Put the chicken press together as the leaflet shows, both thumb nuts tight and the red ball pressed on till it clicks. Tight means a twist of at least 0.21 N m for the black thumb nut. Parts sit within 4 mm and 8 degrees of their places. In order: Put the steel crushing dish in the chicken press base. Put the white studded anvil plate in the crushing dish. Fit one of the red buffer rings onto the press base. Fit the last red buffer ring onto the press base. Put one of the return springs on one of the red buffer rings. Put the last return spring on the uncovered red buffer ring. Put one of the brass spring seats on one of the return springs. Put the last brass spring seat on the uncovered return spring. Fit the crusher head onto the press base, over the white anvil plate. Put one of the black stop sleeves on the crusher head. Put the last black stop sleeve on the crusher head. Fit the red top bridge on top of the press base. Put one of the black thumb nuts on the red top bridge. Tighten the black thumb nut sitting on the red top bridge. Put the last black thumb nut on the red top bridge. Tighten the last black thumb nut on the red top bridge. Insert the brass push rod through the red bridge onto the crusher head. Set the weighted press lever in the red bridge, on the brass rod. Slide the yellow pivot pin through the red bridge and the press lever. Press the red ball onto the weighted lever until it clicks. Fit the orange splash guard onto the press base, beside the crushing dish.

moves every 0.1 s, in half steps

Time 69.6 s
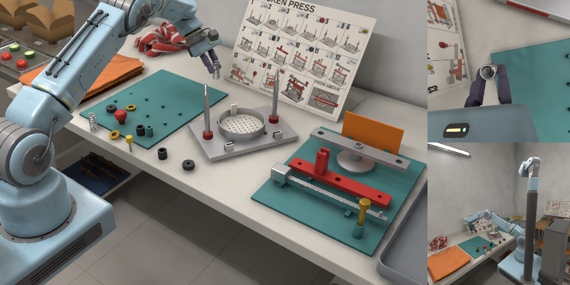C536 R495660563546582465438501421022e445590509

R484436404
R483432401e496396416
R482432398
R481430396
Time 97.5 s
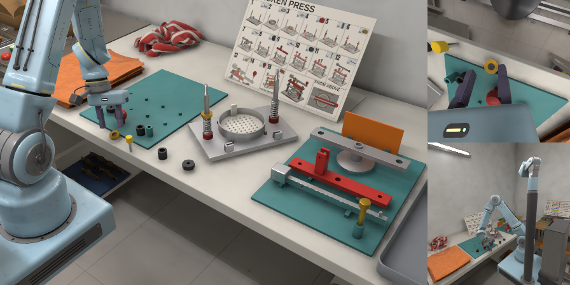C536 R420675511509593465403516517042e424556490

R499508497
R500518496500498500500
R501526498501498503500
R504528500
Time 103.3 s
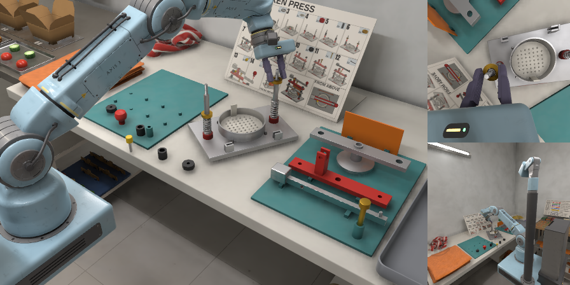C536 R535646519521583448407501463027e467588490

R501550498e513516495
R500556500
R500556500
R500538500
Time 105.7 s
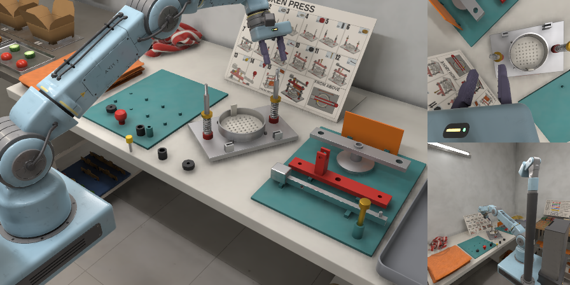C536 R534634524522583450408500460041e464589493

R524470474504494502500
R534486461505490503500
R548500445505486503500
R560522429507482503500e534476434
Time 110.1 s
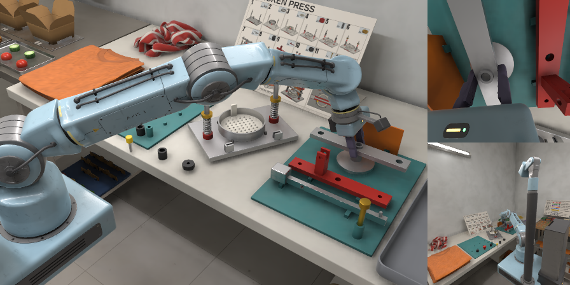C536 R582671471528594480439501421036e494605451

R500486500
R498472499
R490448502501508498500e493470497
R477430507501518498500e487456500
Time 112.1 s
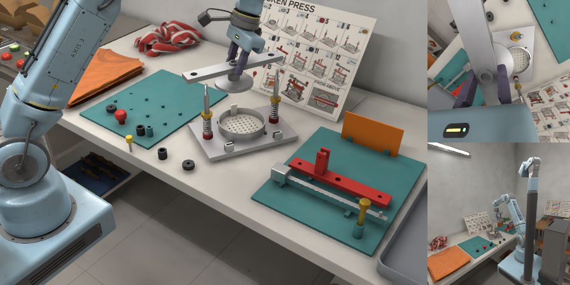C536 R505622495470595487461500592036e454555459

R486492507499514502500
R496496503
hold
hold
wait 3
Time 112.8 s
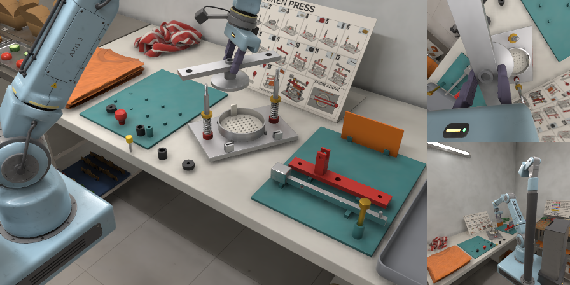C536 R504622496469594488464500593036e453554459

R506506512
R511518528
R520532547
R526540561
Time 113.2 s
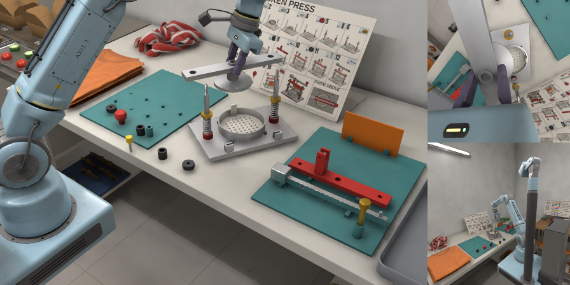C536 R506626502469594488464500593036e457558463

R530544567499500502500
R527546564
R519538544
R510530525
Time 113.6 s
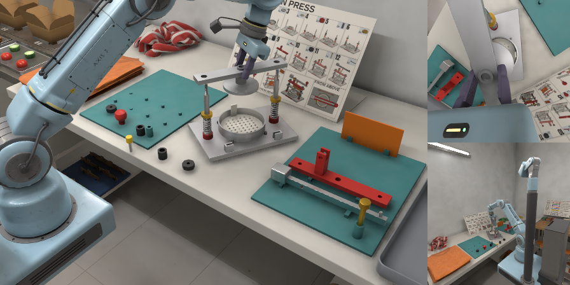C536 R511635514468594488464500593036e465570473

R504528511
R501530503
R500528500
R501526498
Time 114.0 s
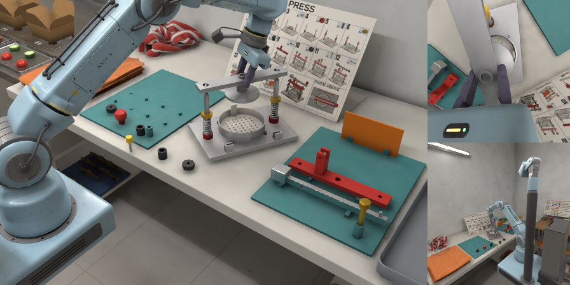C536 R512643516468594488464499593036e467573474

R500524500
R498518499
R498508499
hold
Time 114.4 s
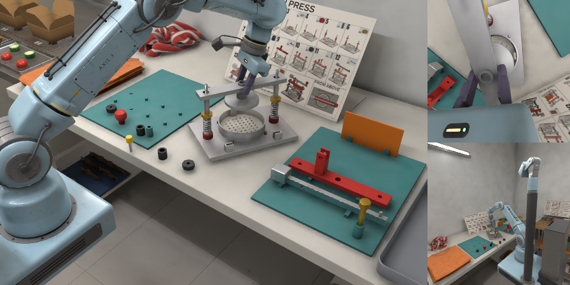C536 R512647516468594488464499593036e467574475

hold
hold
R500514500
R500532500
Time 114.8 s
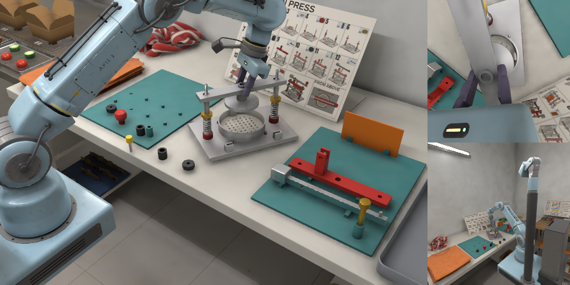C536 R512650516468594488464499593036e468575475

R500546500
R498548499
R498536499
R500518500
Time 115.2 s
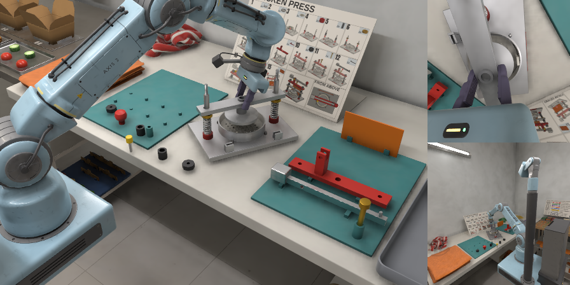C536 R512659516468594488464499593036e470578476

hold
hold
hold
R498500499500500500514
R498500499500500500510
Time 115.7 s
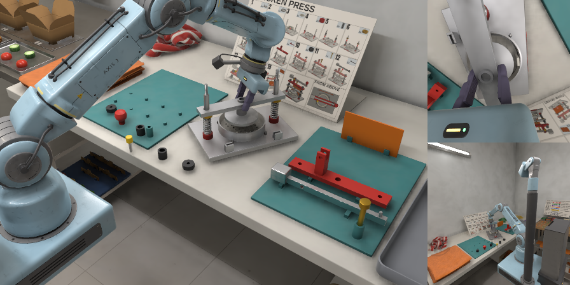C536 R512660516468594489464499593037e470579476

hold
hold
hold
hold
R499490502
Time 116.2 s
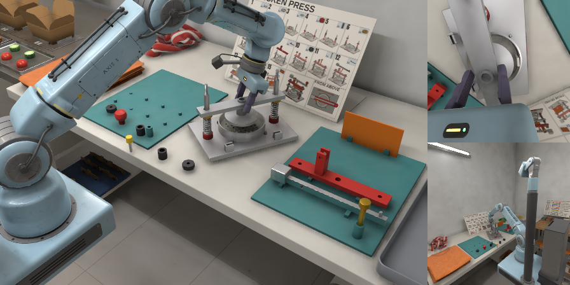C536 R512660516468594488464499593046e470579476

R498474504
R494450499500502500500
R484430492499508502500
R459420478499518506500
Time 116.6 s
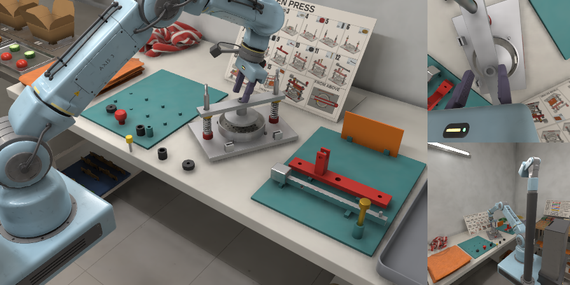C536 R510650516467594489467499594046e467573475

R436420467497528510490
R421424458497536512500
R411436455498540514500
R404466450499544515500
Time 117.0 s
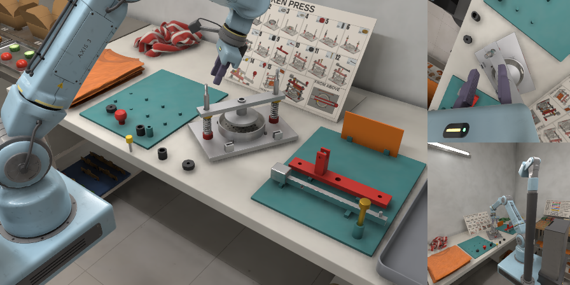C536 R494633507458591497492499600036e454557465

R402502449501544516500
R405544452501542516500
R418576458500536513500
R436602467501530512500e515504492
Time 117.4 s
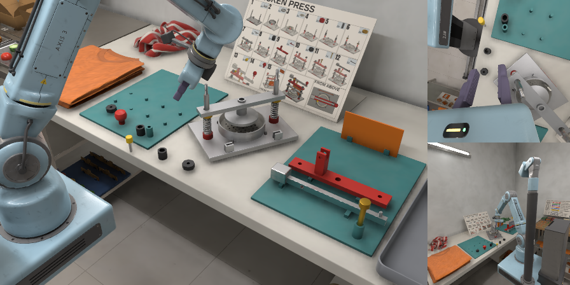C536 R474642497450585513523499597036e445548457

R452612475503522508500e539522503
R463608480502518505500e548532512
R467598482500514504500
R476570486501510503500
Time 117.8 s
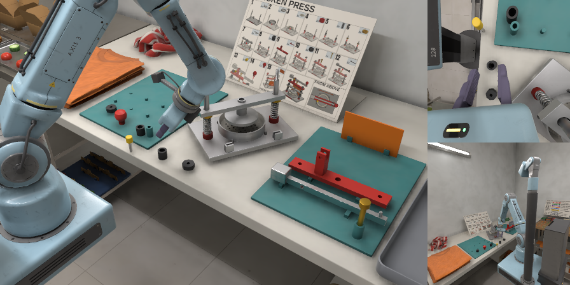C536 R465665493448582522537499593036e455554459

R486542493501506503500
R493518497
hold
R500500500
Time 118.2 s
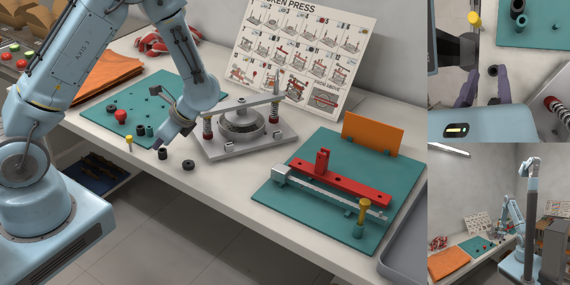C536 R463671492447582524540499592036e458557459

hold
hold
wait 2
R504514500500502500500
R507526499
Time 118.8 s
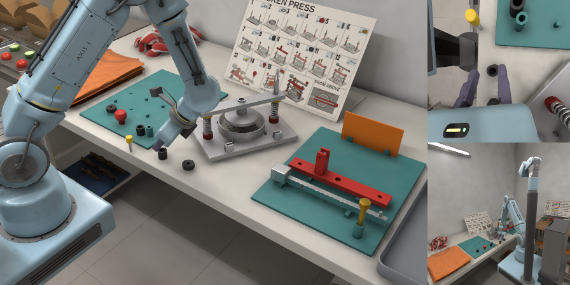C536 R463673492447582524540499592036e459558460

R506534501
R500536500498500499500
R498528495
R497518492
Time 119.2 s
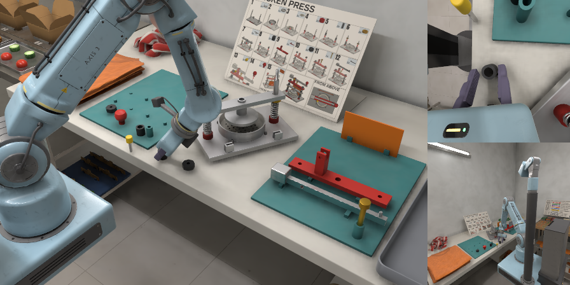C536 R463680491448582523540500592036e463563462

R498510495
hold
hold
R500498500500500500464
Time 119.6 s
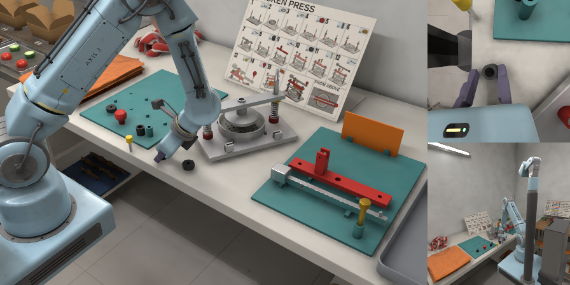C536 R463681491448582523540500592036e464563462

hold
hold
hold
hold
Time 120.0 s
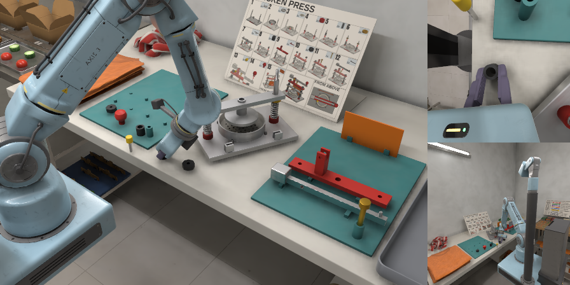C536 R463681491448582523540500592022e464563462

hold
hold
hold
R500488500
R500472500
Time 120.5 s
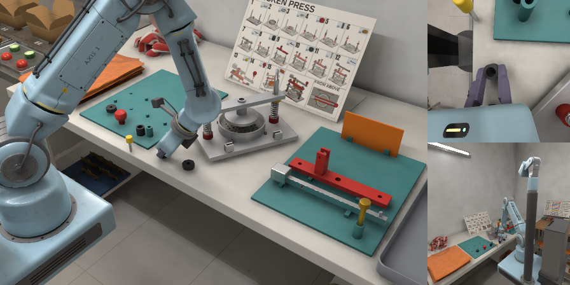C536 R463679491448582523540500591022e464563461

R506452501
R515434505
R528414511
R539400516
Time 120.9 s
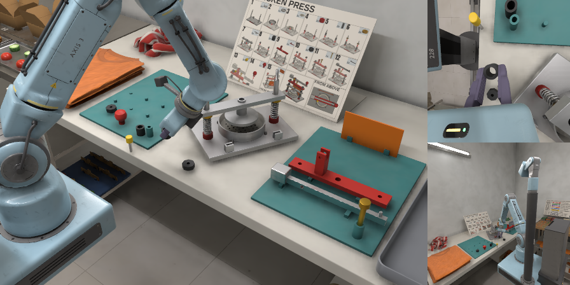C536 R468662492448582523540500591022e455555458

R543394516
R547394518
R552398521
R558408523
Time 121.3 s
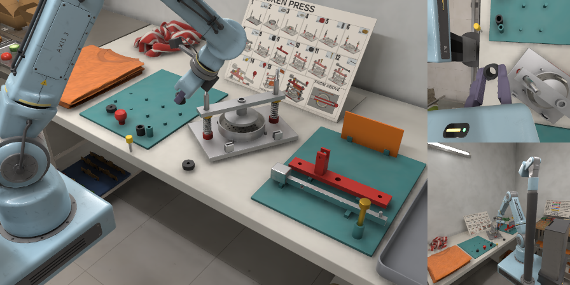C536 R478639496448582523540500592022e447549455

R558426523
R554452521
R559480524502502501500
R562502523
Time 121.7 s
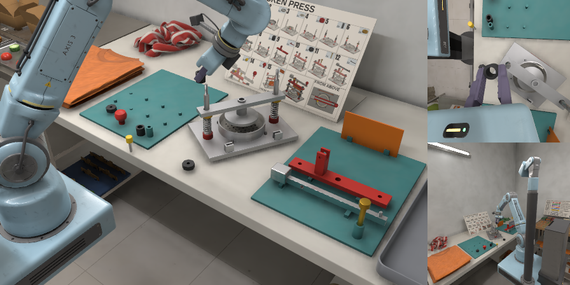C536 R491630501448582524541500591022e451551455

R550512520
R532510513500500500500
R514506507
R505502503
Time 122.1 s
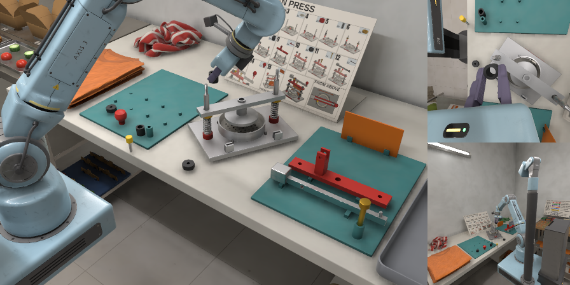C536 R497632503447582524541500591022e458556458

hold
hold
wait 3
R486504507
R474506512
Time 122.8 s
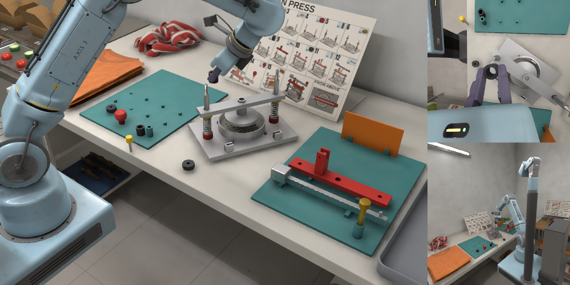C536 R496632504447582524541500591022e457556458

R476512513503500499500
R483518507
R492526503
R497530501
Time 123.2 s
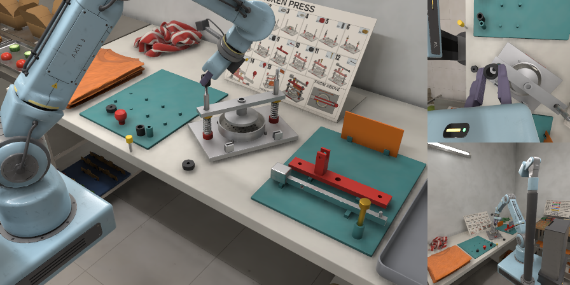C536 R492636506448582525541499591022e456555459

R500532500
R500530500
R500526500
R500524500
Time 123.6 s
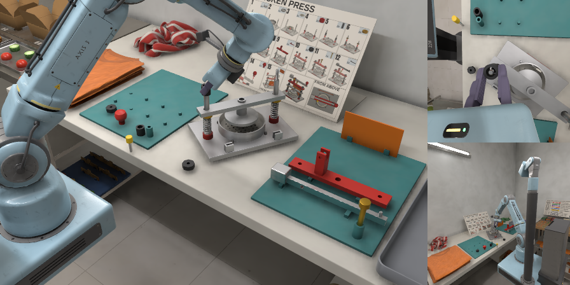C536 R492643506448582525541499591022e458558460

R500528500
R500532500
R500534500
R500534500
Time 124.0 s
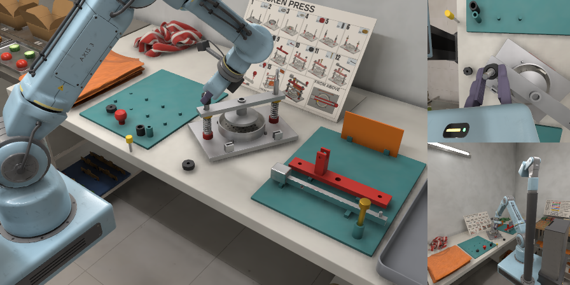C536 R492649506448582525541499591022e461560462

R500526500
R501514498
R499506497
hold
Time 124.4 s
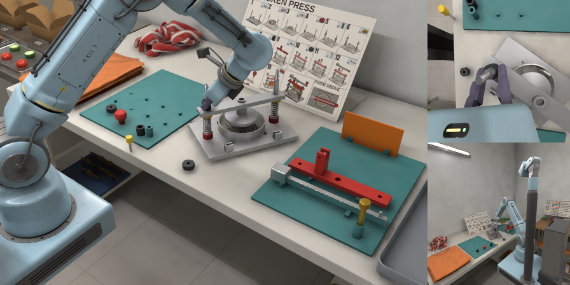C536 R492653506448582525541498591022e462562463

hold
R500500500
R500500500500500500514
R500500500500500500509
hold
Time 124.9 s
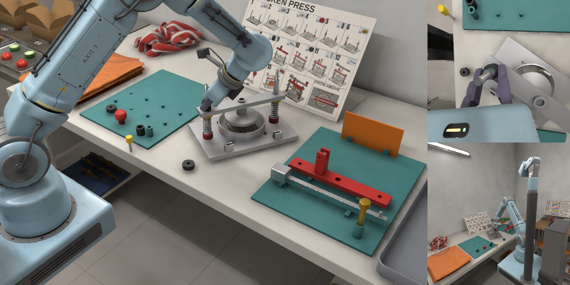C536 R492653506448582525541499591030e462562463

hold
hold
hold
R505492498
R512480499
